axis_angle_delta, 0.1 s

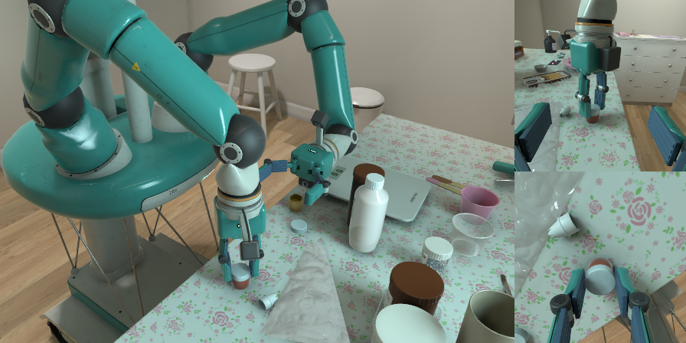R 528 -206 37, 1 0 -100, -67 -74 0, 32. L 515 -74 115, 0 -100 0, -100 0 0, 96. Camera 841 -608 543, -49 69 -53, 81 58 2

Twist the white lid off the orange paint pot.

right position: -0.2 0.0 -1.1; rotation: -0.01 0.02 1.00 28.6; gripper: 0.0
left position: 0.1 -0.1 -0.1; rotation: 0.39 0.41 -0.83 0.2
